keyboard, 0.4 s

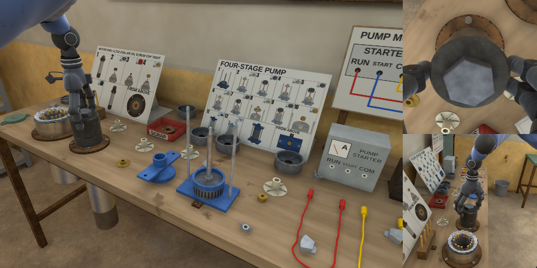R -404 378 808, 0 100 0, -14 0 99, 90, tips 0 -58 176, 15 55 178, -15 55 178. Camera 486, 1 48 88, 100 -2 0

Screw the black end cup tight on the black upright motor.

> a1 r1 q28 z15 thumb 0 -6 0 index 0 10 0 middle 0 10 0
